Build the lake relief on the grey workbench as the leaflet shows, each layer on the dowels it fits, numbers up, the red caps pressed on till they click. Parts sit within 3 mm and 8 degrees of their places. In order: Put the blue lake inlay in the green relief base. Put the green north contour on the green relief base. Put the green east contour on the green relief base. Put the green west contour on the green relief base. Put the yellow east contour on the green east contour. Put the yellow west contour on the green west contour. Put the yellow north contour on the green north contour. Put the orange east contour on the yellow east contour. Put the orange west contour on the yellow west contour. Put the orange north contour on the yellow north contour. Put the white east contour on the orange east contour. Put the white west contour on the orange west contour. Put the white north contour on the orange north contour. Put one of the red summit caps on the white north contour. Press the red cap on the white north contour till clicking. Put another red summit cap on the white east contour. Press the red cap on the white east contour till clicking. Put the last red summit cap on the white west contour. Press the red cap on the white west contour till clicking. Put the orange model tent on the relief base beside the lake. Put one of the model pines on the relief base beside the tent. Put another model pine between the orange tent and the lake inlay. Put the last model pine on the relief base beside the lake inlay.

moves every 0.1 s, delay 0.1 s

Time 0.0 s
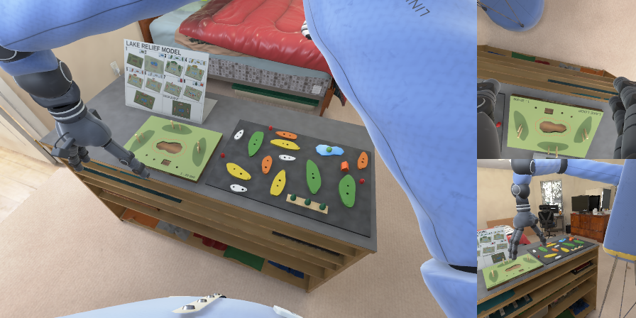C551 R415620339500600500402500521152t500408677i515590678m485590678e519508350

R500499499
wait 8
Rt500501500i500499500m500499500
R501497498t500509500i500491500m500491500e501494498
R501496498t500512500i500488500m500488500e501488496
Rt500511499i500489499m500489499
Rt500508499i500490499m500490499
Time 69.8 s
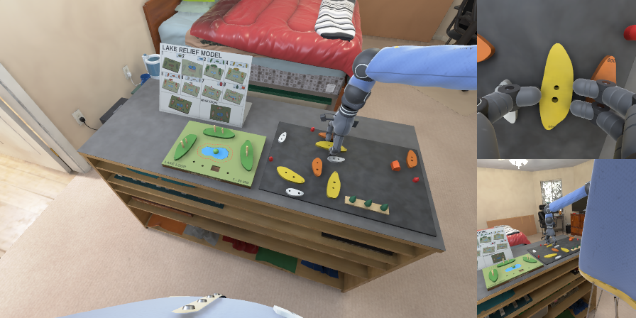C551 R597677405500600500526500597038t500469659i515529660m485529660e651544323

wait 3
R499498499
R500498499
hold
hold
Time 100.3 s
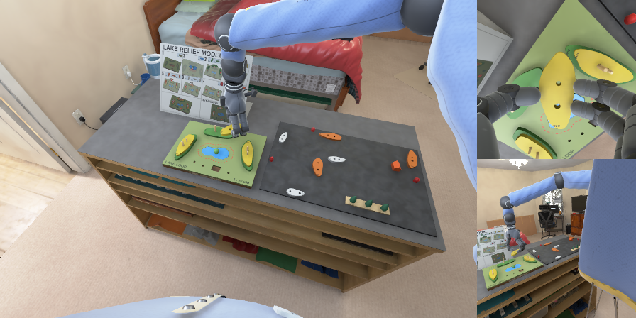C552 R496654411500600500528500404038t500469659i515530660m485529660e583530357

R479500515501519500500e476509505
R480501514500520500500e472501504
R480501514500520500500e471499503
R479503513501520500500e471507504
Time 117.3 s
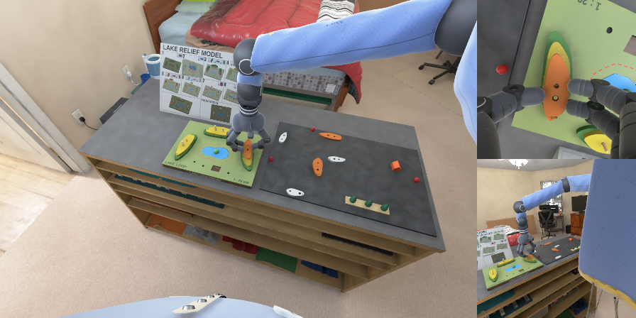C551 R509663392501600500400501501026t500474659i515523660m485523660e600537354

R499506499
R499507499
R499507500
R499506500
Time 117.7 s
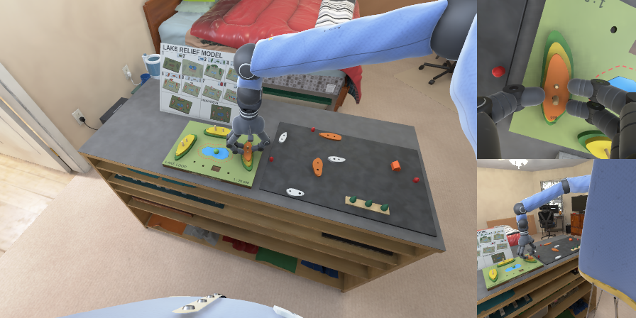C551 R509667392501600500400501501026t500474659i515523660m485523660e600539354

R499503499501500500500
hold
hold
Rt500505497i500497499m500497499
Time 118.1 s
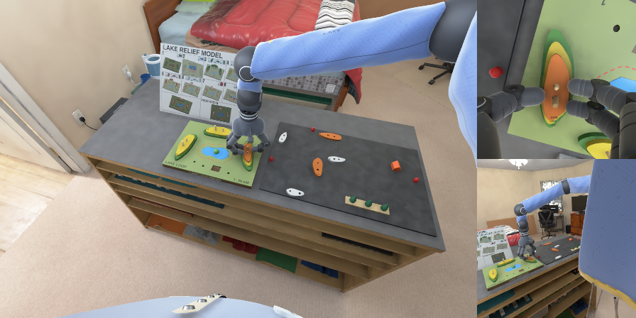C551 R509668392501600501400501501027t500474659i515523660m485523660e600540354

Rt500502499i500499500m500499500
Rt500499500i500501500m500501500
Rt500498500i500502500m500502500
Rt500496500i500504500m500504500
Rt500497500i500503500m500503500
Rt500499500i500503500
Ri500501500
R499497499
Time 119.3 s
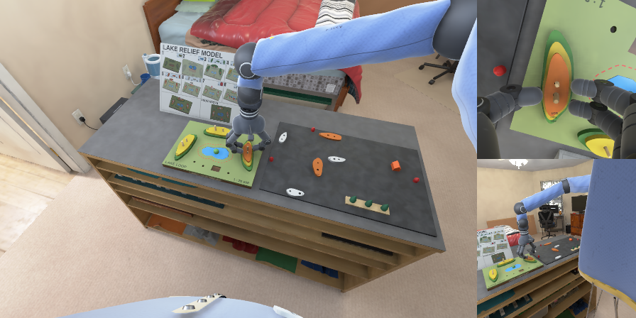C552 R509664392501600501400501500033t500471659i515527660m485527660e601538353

R544487512499484500500e528483487
R548492514499482500500e529487486
R549496515500481500500e528492486
R548497515500481500500e528491485
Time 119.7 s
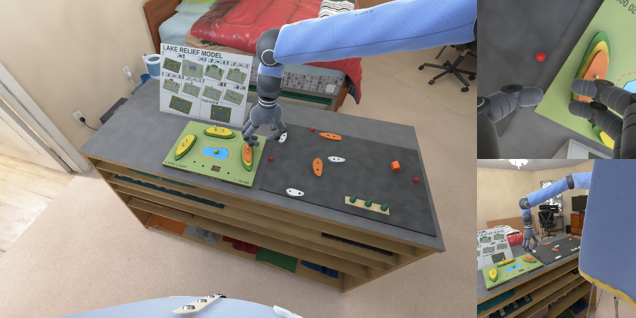C551 R526658397500600500402500479032t500472659i515527660m485527660e612530348

R548498514500481499500
R548498514500481499500
R548498514500481500500
R548499514500481500500
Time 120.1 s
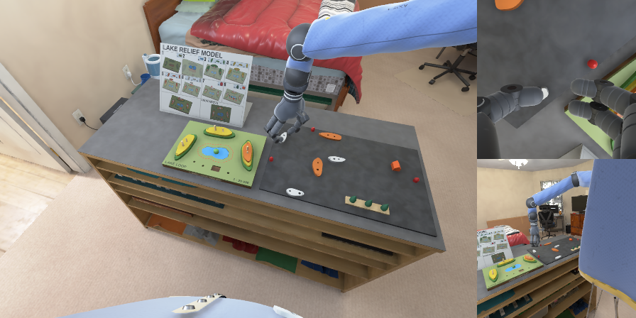C551 R547658403500600500412500452032t500472659i515527660m485527660e623526341

R549499514501481500500e519494487
R549498514501481499500e516492488
R548498514501481499500e514493489
R548500514500481500500
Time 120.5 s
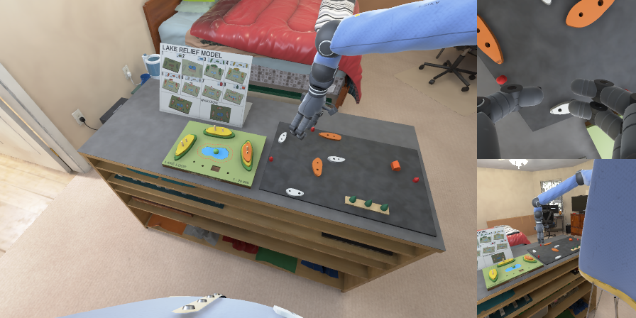C551 R565658408500600500427500432032t500472659i515527660m485527660e632523335

R548501515500481500500
R548503515500481499500e515512492
R545509513501481499500e514518494
R540515511501483499500e509516497
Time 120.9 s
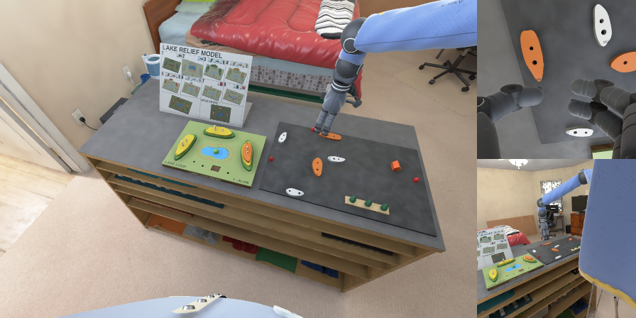C551 R586659415500600500449499414032t500472659i515527660m485527660e638523331

R525517507501488499500e505518500
R509514503500493499500e505524501
R501508499
R499502499
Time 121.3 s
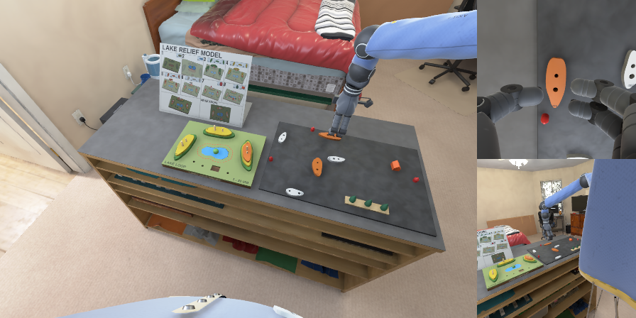C551 R601666419500600499469500405032t500472659i515527660m485527660e641531330

hold
hold
R499504499501500500500
R499511500
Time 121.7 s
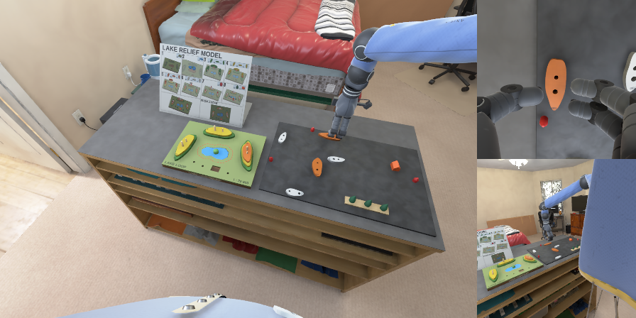C551 R601667419500600500469500405032t500472659i515527660m485527660e641532330

R499518500
R498519500
R498515499501501501500
R498509499
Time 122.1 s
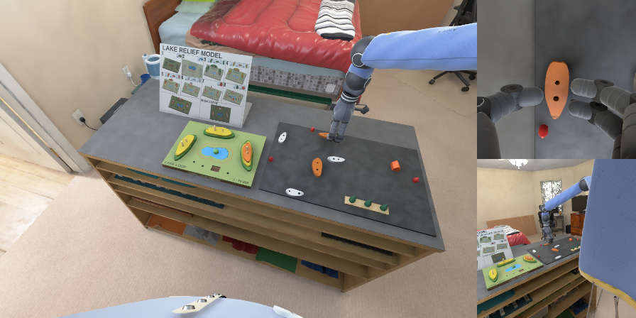C551 R601673419500600500469500405032t500472659i515527660m485527660e641537331

R499503499
hold
hold
Rt500504500i500496500m500496500
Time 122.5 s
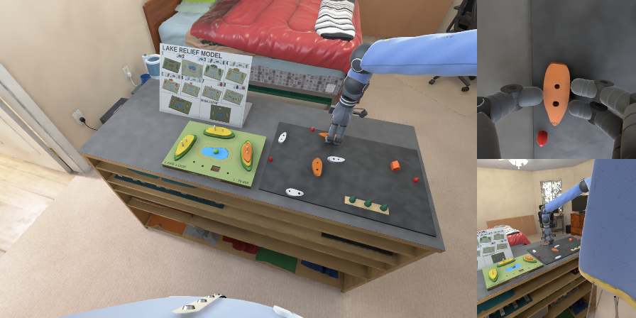C551 R601677419499600501469501405032t500472659i515527660m485527660e642539331

Rt500505500i500495500m500495500
Ri500495500m500495500
Rt500500499i500499499m500499499
Rt500502498i500498498m500498498
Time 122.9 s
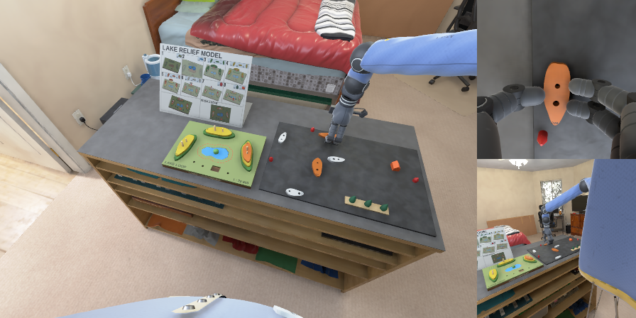C551 R601677419499600501469501405028t500474660i515524661m485524661e642539331

hold
Ri500498499m500498499
Rt500503499
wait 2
R499492499
R498483499500499499500
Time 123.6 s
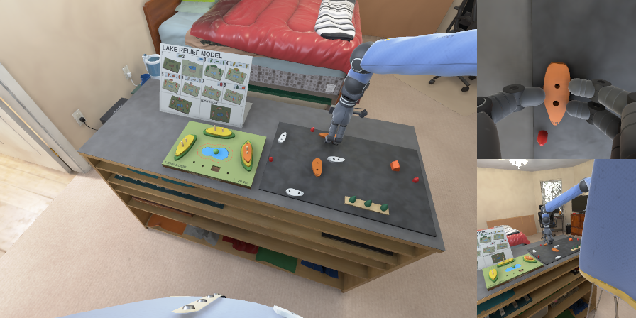C551 R601677419499600501469501405027t500474658i515524660m485524660e642539331

R492468499500494499500
R484458497500490500500t500503498i500497499m500497499
R471458496500487500500e488472504
R459465494499486500500t500504498i500496499m500496499e481475509
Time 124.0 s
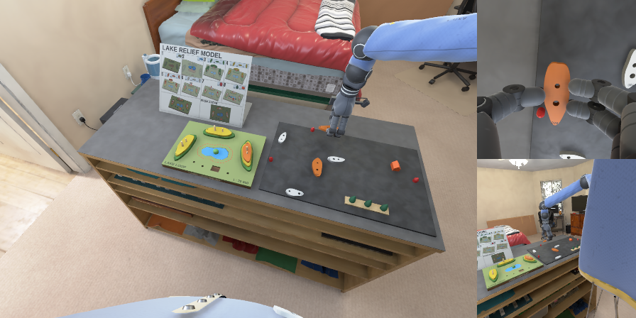C551 R596663419500600501478501402027t500474658i515524660m485524660e642531330

R449475495499486499500t500505498
R446485495499486500500
R445493494499486500500m500495499
R444496494500486500500
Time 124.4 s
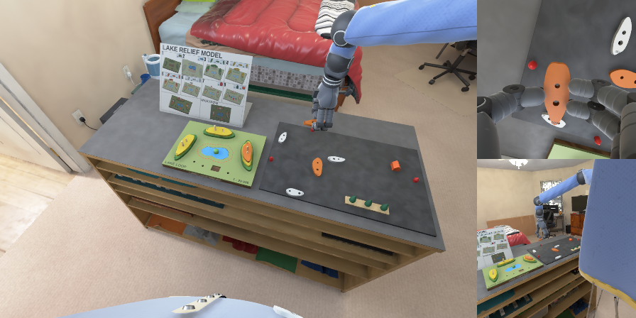C551 R576654417500600501499501400027t500475658i515524660m485524660e634522334

R442498493500486500500
R443499493500486500500e466498519
R444499493500486500500e465498518
R444498494500486500500e464498517
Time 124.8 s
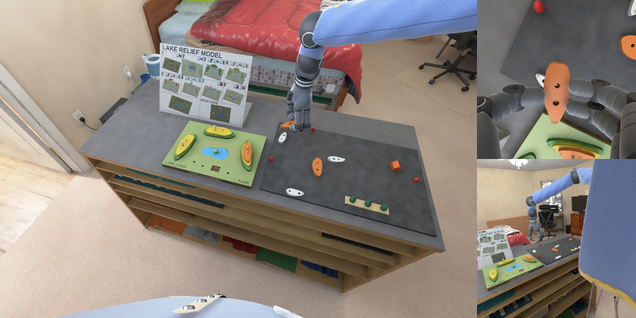C551 R552654415500600501520501402026t500474659i515523660m485524661e621521341

R444499494500486500500
R443498494500486501500
R443499494500486501500
R444499494500486500500
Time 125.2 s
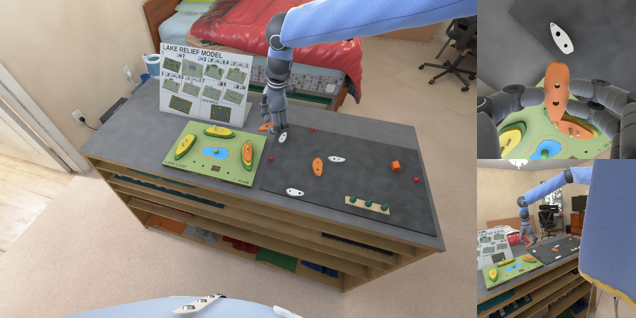C551 R529654413500600500539500408026t500474659i515523660m485524661e606520348

R444499493500486500500
R443499493500486500500e455500512
R443499493500487500500e454498510
R443498494500487500500
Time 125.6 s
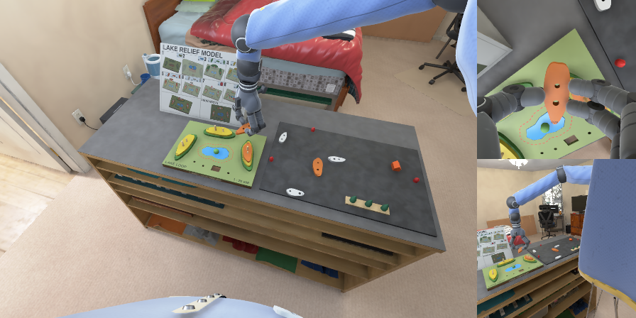C552 R505654411500600500557500418026t500474659i515523660m485524661e588519354

R444499494500486501500
R444499494500486501500
R444499494501486500500
R443499493501486500500
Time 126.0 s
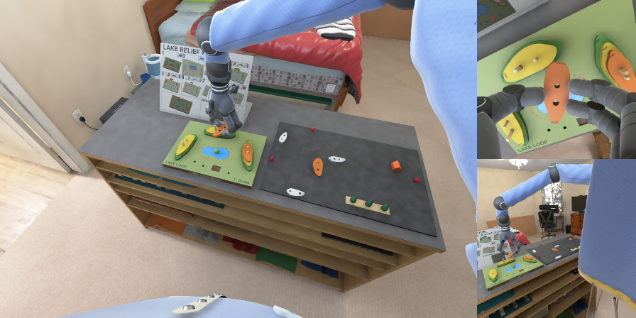C552 R482654409500600500573500431026t500474659i515523660m485523661e568519357

R443500493500486500500
R444502494500486500500
R446505494501487500500
R451507494501488501500
